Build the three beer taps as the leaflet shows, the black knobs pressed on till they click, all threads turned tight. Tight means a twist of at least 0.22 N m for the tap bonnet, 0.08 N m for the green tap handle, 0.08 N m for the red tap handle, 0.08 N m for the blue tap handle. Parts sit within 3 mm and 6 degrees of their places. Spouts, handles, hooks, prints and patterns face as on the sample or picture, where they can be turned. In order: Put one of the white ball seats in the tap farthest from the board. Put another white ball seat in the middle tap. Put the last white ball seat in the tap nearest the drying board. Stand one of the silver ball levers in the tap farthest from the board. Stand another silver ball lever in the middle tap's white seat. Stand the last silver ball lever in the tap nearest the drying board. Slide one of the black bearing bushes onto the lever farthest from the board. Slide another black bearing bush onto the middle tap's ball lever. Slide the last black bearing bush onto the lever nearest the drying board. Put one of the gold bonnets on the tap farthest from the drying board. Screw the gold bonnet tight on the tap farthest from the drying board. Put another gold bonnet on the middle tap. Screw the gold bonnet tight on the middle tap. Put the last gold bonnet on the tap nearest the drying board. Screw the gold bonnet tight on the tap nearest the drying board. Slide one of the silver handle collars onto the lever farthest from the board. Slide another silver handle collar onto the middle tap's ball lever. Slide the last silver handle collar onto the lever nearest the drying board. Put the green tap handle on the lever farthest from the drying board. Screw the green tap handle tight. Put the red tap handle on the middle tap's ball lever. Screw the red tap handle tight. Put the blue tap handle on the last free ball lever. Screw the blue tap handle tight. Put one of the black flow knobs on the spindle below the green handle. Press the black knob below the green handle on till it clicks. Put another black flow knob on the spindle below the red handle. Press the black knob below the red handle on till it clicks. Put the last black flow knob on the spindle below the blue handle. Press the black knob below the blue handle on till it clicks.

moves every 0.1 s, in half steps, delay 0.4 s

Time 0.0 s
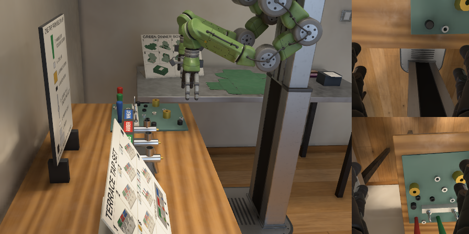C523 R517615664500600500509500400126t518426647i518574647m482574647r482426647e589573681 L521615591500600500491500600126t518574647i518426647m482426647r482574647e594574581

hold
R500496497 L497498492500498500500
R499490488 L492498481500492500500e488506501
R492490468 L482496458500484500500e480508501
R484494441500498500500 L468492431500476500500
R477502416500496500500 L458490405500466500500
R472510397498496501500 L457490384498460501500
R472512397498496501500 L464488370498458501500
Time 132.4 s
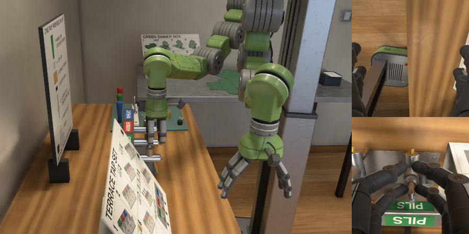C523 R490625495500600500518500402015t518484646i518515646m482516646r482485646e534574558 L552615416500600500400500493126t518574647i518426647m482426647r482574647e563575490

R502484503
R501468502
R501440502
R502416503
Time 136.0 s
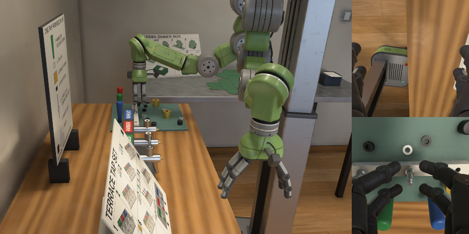C523 R466637618500600500514500401023t518480647i518520647m482520646r482480646e541592615 L552615416500600500400500493126t518574647i518426647m482426647r482574647e563575489

R501534502
R503530500
R503524500
R501514502
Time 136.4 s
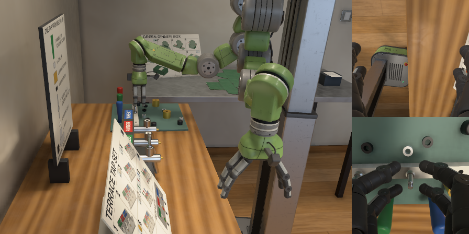C523 R465642618500600500514500401023t518480647i518520647m482520646r482480646e541593615 L552615416500600500400500493126t518574647i518426647m482426647r482574647e563575489

hold
hold
hold
Rt500505500i500494500m500496500r500504500
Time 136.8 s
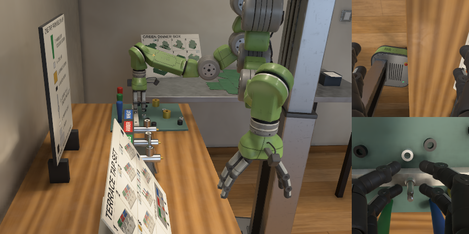C523 R465647618500600500514500401023t518480647i518520647m482520646r482480646e542595615 L552615416500600500400500493126t518574647i518426647m482426647r482574647e563575489

hold
Rt500505500m500496500r500504500
Rt500505500i500494500m500496500r500504500
Rt500505500i500494500m500496500r500504500
Rt500505500i500494500m500496500r500504500
Rt500505499i500494499m500496500r500504500
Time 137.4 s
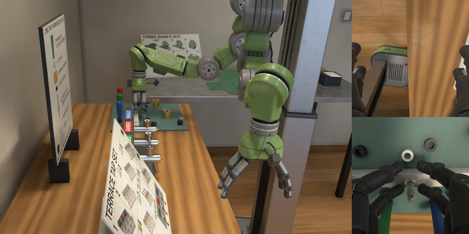C523 R465647618500600500514500401013t518485647i518514647m482517646r482484646e542595615 L552615416500600500400500493126t518574647i518426647m482426647r482574647e563575489

Rt500505500i500494500m500496501r500504501
Rt500505500m500496500r500505500
Rt500501500i500499500m500499500r500501500
R503498500t500504497i500493496m500493496r500507496
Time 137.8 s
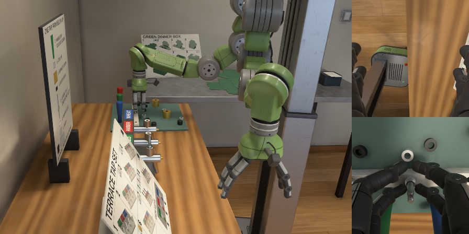C523 R465647618500600500514500401001t518491647i518508647m482513646r482488646e542595615 L552615416500600500400500493126t518574647i518426647m482426647r482574647e563575489

R503496500t500502498i500495497m500495497r500505497
R501486502
R502474503
R502468503
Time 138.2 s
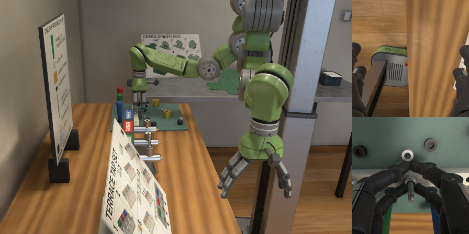C523 R466647618500600500514500401000t518493647i518506647m482512647r482489647e542595615 L552615416500600500400500493126t518574647i518426647m482426647r482574647e563575489

R501468502
R501478502
R503490500
hold
